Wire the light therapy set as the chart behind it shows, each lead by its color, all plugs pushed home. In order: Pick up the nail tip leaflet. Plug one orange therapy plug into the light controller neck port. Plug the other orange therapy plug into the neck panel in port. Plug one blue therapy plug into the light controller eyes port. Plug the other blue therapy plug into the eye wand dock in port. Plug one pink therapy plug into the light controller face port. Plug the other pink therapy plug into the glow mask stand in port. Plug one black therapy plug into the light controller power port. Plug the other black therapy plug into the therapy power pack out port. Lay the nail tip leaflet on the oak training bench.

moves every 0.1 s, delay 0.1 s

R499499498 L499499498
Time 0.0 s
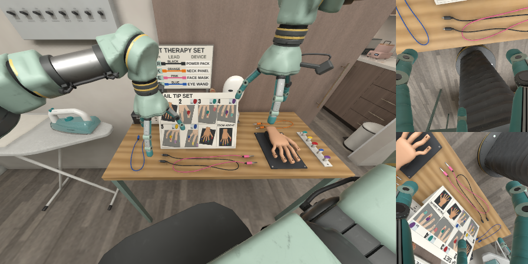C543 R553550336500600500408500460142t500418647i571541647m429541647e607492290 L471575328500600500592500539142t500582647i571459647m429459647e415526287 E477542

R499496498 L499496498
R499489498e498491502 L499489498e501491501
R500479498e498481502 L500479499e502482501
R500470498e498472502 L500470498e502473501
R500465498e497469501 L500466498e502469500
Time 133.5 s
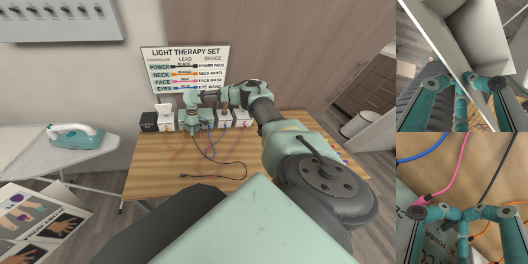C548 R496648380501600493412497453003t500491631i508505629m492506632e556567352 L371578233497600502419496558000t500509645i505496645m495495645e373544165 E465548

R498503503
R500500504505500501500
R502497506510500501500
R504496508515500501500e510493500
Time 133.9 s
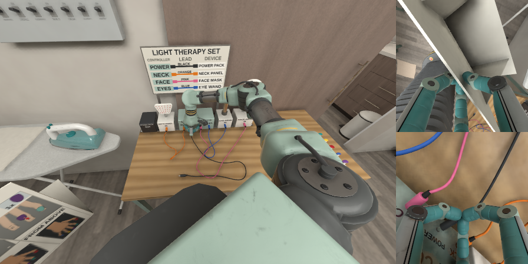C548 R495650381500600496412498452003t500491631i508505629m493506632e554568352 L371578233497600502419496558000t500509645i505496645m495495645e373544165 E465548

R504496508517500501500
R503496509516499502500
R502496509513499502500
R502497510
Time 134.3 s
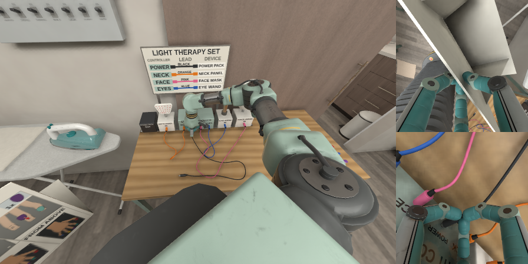C548 R496649383499599513412505452003t500491632i509505629m494507631e558566353 L371578233497600503419496558000t500509645i505496645m495495645e373544166 E465548

R502497511
R502497511
R501497509
hold
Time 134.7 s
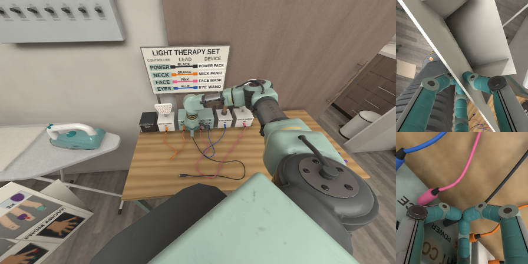C548 R496649385498599517413507452003t500491632i509505629m494507631e559566352 L371578233497600502419496558000t500509645i505496645m495495645e372544166 E465548

hold
hold
hold
R501497503
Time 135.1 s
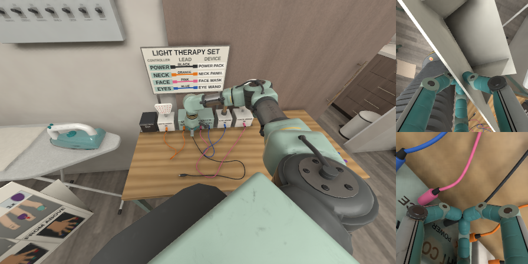C548 R496649385498599517413507452003t500491632i509505629m494508631e559566353 L371578234497600503419496558000t500509645i505496645m495495645e372544167 E465548

R502497499t500502499i498499501m502496498
R502498497t500499499i500500501m499497499
R502498497t500494500i504503503m494500500
R502498497t500491501i507505503m491502501
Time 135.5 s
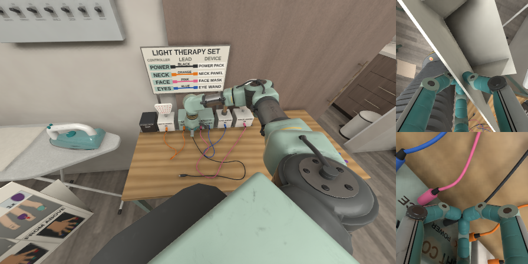C548 R496649383498598518412507452004t500490632i509505629m493507632e560566352 L371578233497600502419497558000t500509645i505496645m495495645e373544166 E465548

R502498496t500492501i508505503m491503501
Ri507505503m492503501
Ri506504503m497501501
R501499498m499500500
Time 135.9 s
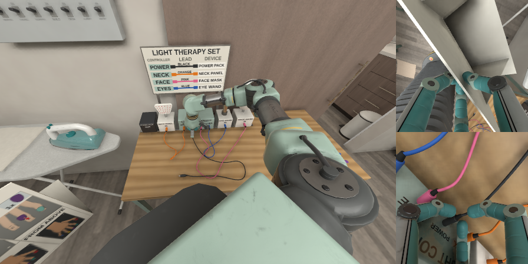C548 R496649382498598518412507452022t500481633i516509632m483510633e560565351 L371578233497600502419496558000t500509645i505496645m495495645e373544165 E465548

hold
hold
hold
R502495498i500500501
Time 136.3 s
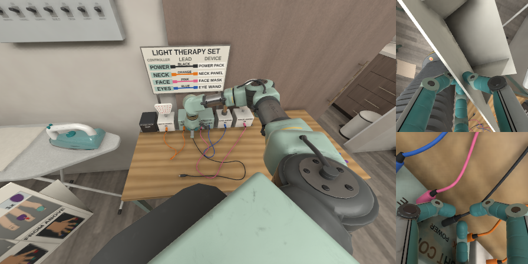C548 R496649382498598518412507452024t500481633i518511633m483510633e561566351 L371578233497600502419496558000t500509645i505496645m495495645e373544165 E465548

R502490496
R502482492500499500500i499499500
R502476487500497500500i498499499
R503473478500492500500
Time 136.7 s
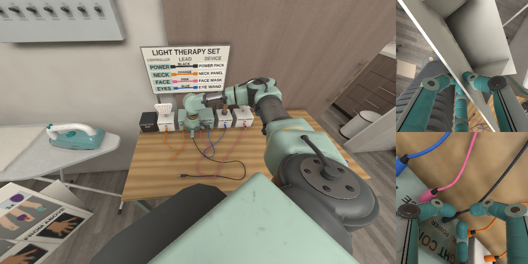C548 R496645381498598518413507452024t500481633i518511634m483510633e562564351 L371578233497600502419496558000t500509645i505496645m495495645e373544165 E465548

R503474469499486500500
R502481464499481500500
R500488463498478499500
R497496464498477499500
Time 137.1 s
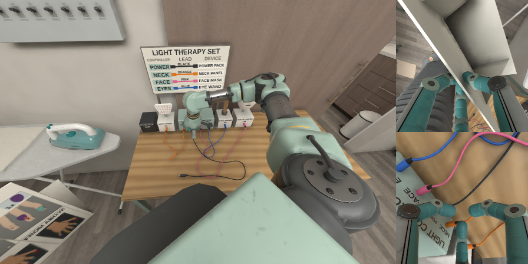C548 R497638371495598517422507438023t500481633i517510633m483510633e566560351 L371578233497600502419496558000t500509645i505496645m495495645e373544165 E465548

R495500465498477499500
R495503466498477499500
R495504467499477499500
R496504467499477499500
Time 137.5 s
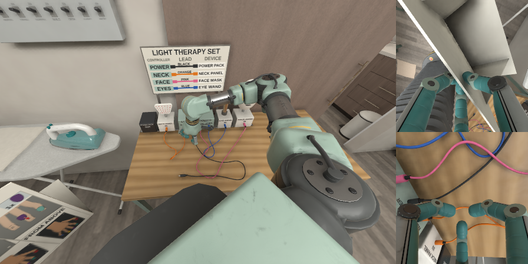C548 R495638359493599513442506419023t500481633i517510633m483510633e567560351 L371578233497600502419496558000t500509645i505496645m495495645e373544165 E465548

R495504466499477499500
R495504467498477499500
R495504467498477499500
R495504468498477499500
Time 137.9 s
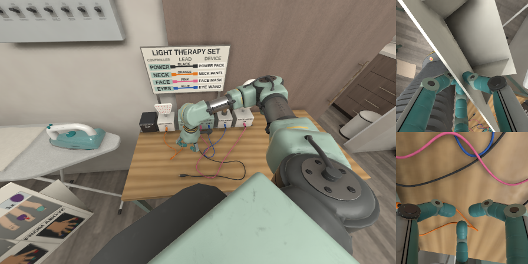C548 R492640348491599510466506406023t500481633i517510633m483510633e566562351 L371578233497600502419496558000t500509645i505496645m495495645e373544165 E465548

R495504468499477499500
R495504468499477499500
R495503469499476499500
R496503469499476499500
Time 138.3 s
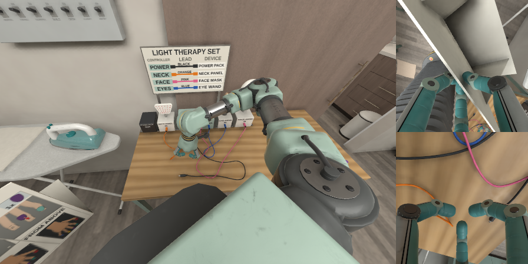C548 R490641337490599506493505400023t500481633i517510633m483510633e563564351 L371578233497600502419496558000t500509645i505496645m495495645e373544165 E465548

R496503469500477498500
R496504469500477498500
R495504469500477498500
R495503470499477499500
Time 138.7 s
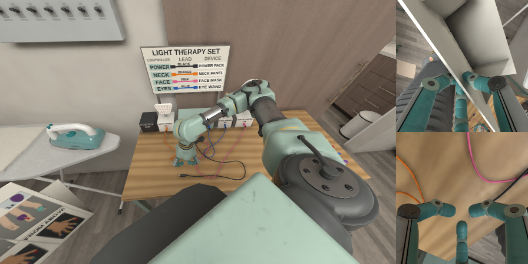C548 R488643326491600503521504402023t500481633i517510633m483510633e557566352 L371578233497600502419496558000t500509645i505496645m495495645e373544165 E465548

R496503471499479499500
R497502478500483499500
R499502484500488499500
R500500491
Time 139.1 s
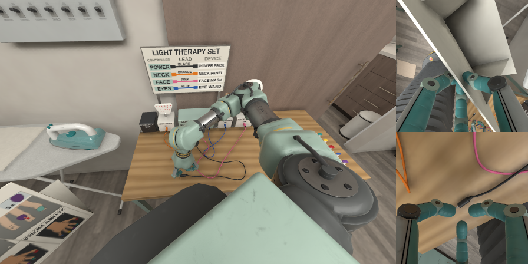C548 R487644317492600500543504410023t500481633i517510633m483510633e551568352 L371578233497600502419496558000t500509645i505496645m495495645e373544165 E465548

R501499496500497500500
R501499499
hold
hold
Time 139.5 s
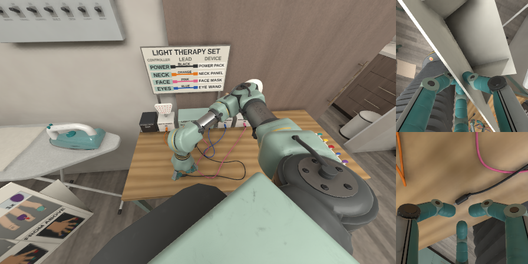C548 R486644316493600500547503412023t500481633i517510633m483510633e549569352 L371578233497600502419496558000t500509645i505496645m495495645e373544166 E465548

R504503500i498499499m501499500
R506509500t500503498i495497497m504498498
R511517501499500500500t500501499i499499499m501500499
R513523502t500503499i497498498m503498498
R513525502t500502501i499499501m501499501
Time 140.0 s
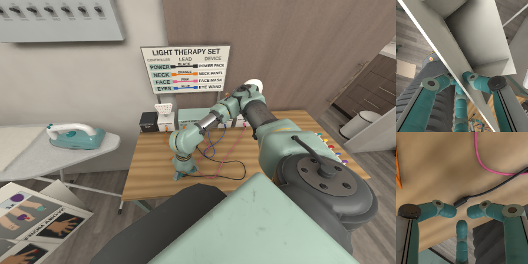C548 R488647316493600500547503412018t500482632i514508631m485509632e550571352 L371578233497600502419496558000t500509645i505496645m495495645e373544166 E465548

R510524501t500500501i499499500m501499500
R506520500t500502499i496498499m504498499
R503516500500501500500t500501500i499500500m501500500
R501510499t500503499i497499499m503499499
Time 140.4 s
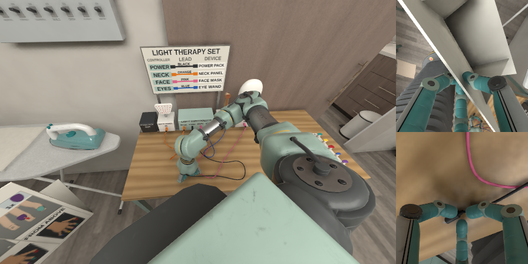C548 R491656317493600499547502412015t500484632i513507631m487507631e554577350 L371578233497600502419496558000t500509645i505496645m495495645e373544165 E465548

R501506499t500500501i502501502m499501502
Ri503502504
Ri504502505
Ri504503506
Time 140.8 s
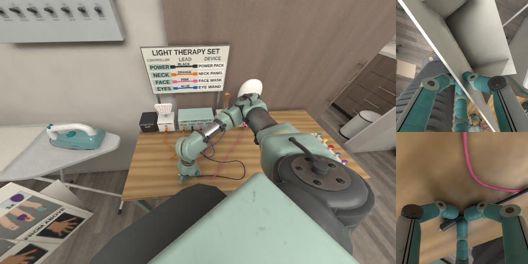C548 R491658317493600499546502411011t500485632i511506629m488507632e554578350 L371578233497600502419496558000t500509645i505496645m495495645e372544166 E465548

Ri505503506m499500500
Rt500499501i505503507
Rt500500501i506504507
Rt500505500i504502504m504498500
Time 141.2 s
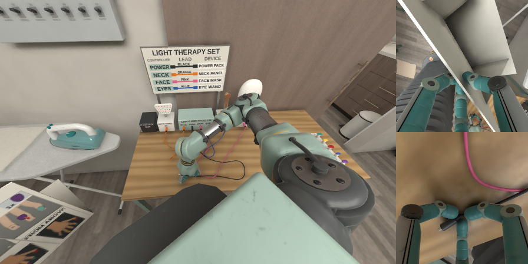C548 R491658317493600499546502411013t500485632i512507629m487508632e554578350 L371578233497600502419496558000t500509645i505496645m495495645e373544166 E465548

Ri503502503
Rt500505500m504498500
Rt500499500m500499500
Rt500501499i500500502m502497498
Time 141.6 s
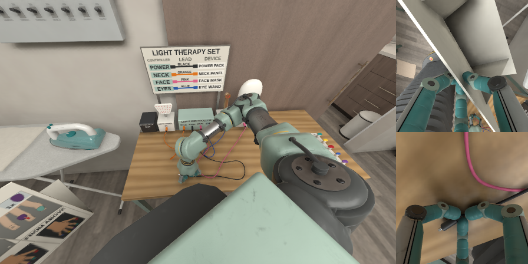C548 R491658317493600499546502411008t500489632i512507629m490507633e554578350 L371578233497600502419496558000t500509645i505496645m495495645e373544166 E465548

Rt500503497i497498500m505496496
Rt500505497i495497499m507495495
Ri496498500
Rm504496497
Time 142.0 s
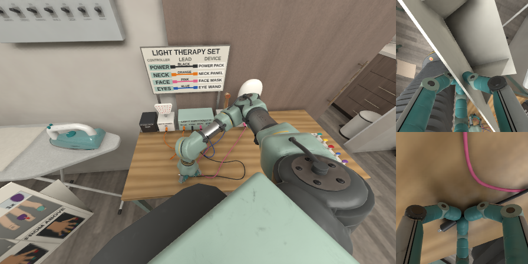C548 R491658317493600499546502411005t500490631i511506628m493505631e554578350 L371578233497600502419496558000t500509645i505496645m495495645e372544166 E465548

hold
hold
R500500500
R500497500
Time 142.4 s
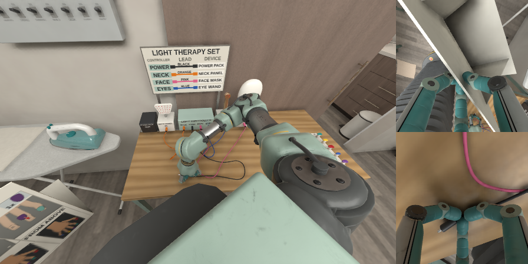C548 R491658317493600499546502411005t500490631i511506628m493505631e554578350 L371578233497600502419496558000t500509645i505496645m495495645e372544166 E465548

R500492500500501500500
R500486501500503500500t500502499i499499501m502498498
R499481504500508500500
R499479507500514500500m502498499
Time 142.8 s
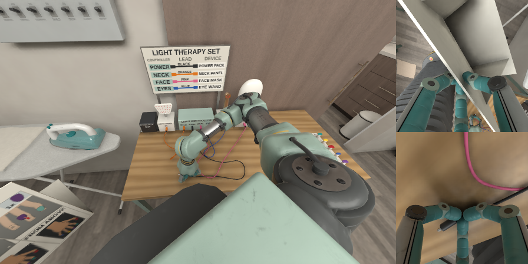C548 R491656317494600499546502411004t500490631i509506629m493506631e554577350 L371578233497600502419496558000t500509645i505496645m495495645e373544166 E465548

R498478510500519499500t500502500i501500501m501498499
R498479512500522498500
R497480514500523498500
R496483515500524498500
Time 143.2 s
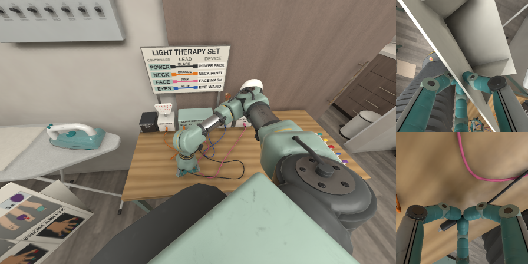C548 R490649320494600500528502404004t500490632i510506630m492506632e553571351 L371578233497600502419496558000t500509645i505496645m495495645e373544166 E465548

R495486518499524498500
R495490520499524498500
R495492522499524498500
R495493522499524498500
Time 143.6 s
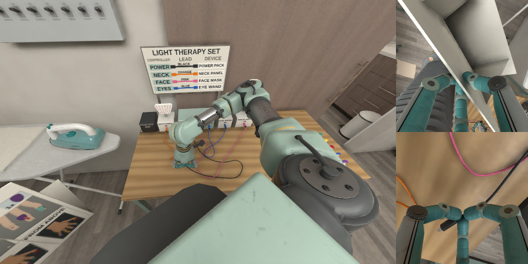C548 R488644326497600501500501400005t500491632i510506631m492506632e552566352 L371578233497600502419496558000t500509645i505496645m495495645e373544165 E465548

R495493522500524499500
R495493522500524499500
R495494522499524499500
R495493522499524499500
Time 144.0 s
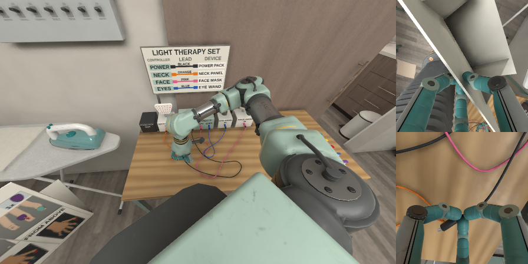C548 R486642333499600500471500404005t500491632i510506631m492506632e552563353 L371578233497600502419496558000t500509645i505496645m495495645e373544165 E465548

R495493522498524499500
R495493522499524499500
R495493523499524499500
R495493522499523499500
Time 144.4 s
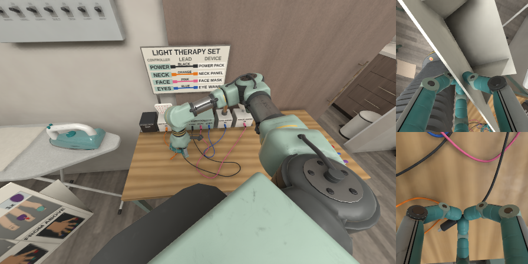C548 R484640341501600498445499416005t500491632i510506631m492506632e550561353 L371578233497600502419496558000t500509645i505496645m495495645e373544165 E465548

R495494522498523500500
R495494522498523500500
R495493523498524500500
R495493522499524500500
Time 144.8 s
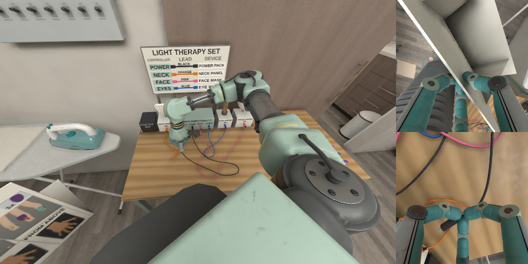C548 R482639349501600496424498435005t500491632i510506631m492506632e549559353 L371578233497600502419496558000t500509645i505496645m495495645e373544165 E465548

R495493522499524500500
R496494520499522500500
R497495516498518500500
R498496511499512500500
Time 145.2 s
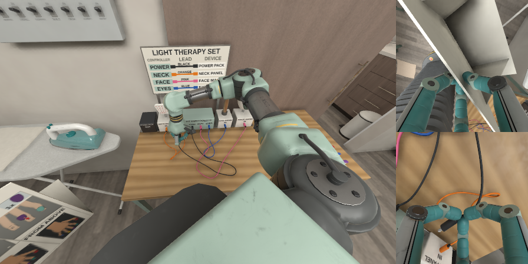C548 R480637356500600495409498458005t500491632i510506631m492506632e547557354 L371578233497600502419496558000t500509645i505496645m495495645e373544165 E465548

R499497506500507500500
hold
R501498501500501500500
hold
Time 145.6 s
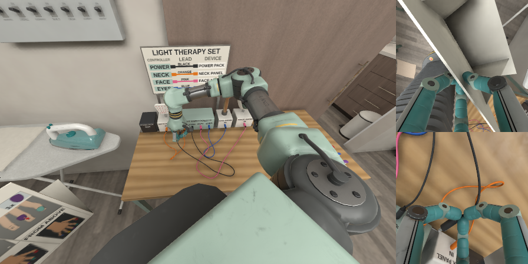C548 R479636359499600494405498469005t500491632i510506631m492506632e546556354 L371578233497600502419496558000t500509645i505496645m495495645e373544165 E465548

hold
R502499499 B501501501
B505508511
B513520529
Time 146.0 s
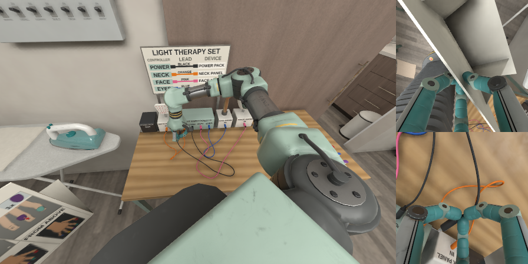C548 R479636360500600493405497469005t500491632i510506631m492506632e546556354 L371578233497600502419496558000t500509645i505496645m495495645e373544165 E465548

B520532546
B524538554
B522535550
B517525536
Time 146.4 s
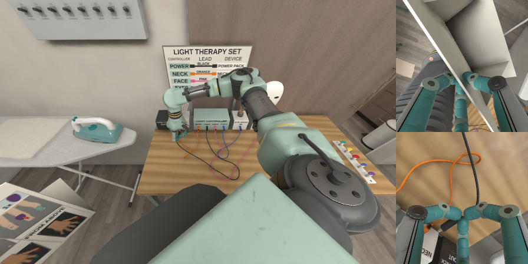C548 R477636359499600493405497469005t500491632i510506631m492506632e543556353 L369578233497600502419496558000t500509645i505496645m495495645e371544165 E465548

hold
hold
hold
hold
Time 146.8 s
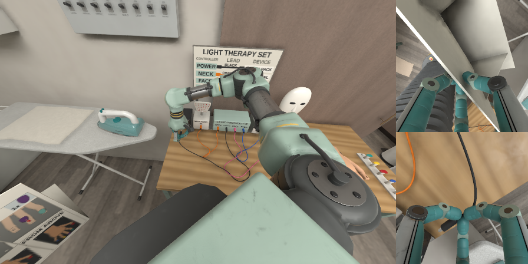C548 R482636360500600494405498469005t500491632i510506631m492506632e552556354 L374579233498600503418497558000t500509645i505496645m495496645e377544166 E465548

hold
hold
hold
R499498498
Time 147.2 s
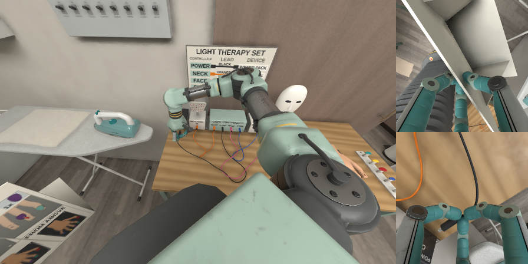C548 R478636360499600493405497469005t500491632i510506631m492506632e545556353 L370578233497600502419496558000t500509645i505496645m495496645e372544165 E465548

hold
hold
hold
hold
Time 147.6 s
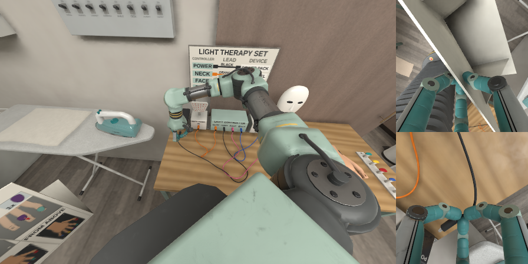C548 R479636359500600493405498469005t500491632i510506631m492506632e547556354 L371578233497600502419496558000t500509645i505496645m495496645e373544165 E465548

R499499500
R498502504
R497505509
R494511519 L503497499
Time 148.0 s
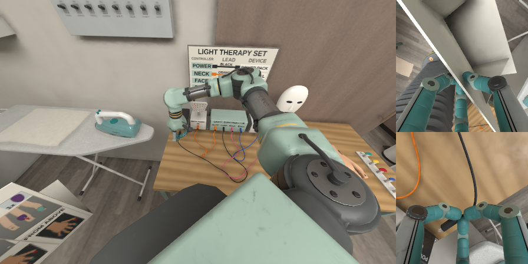C548 R479636360500600493405498469005t500491632i510506631m492506632e546556354 L371578233497600502419496558000t500509645i505496645m495496645e373544165 E465548

R492516527
R493521532
R494522532
R498520529t500503499i499499500m503496498
